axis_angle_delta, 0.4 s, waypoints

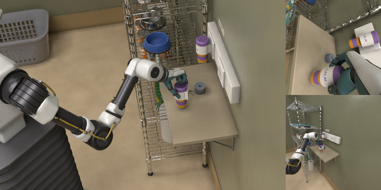R 561 -378 90, 11 -39 -91, 99 16 5, 44, tips 5 14 123, 25 72 125, 7 75 125, -10 43 56, -22 42 51. Base. Camera -526 -1239 1457, 50 50 -70, 63 -77 -9

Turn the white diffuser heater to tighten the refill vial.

position: -0.3 0.2 0.0; rotation: 0.01 -0.01 1.00 18.4; gripper: 2.9; thumb: 1.2 4.6 -1.5; index: -0.4 -2.0 -0.7; middle: -0.1 -2.4 -0.9; ring: 0.0 -0.1 0.0; little: 0.0 0.0 0.0
base: 0.0 0.0 0.0
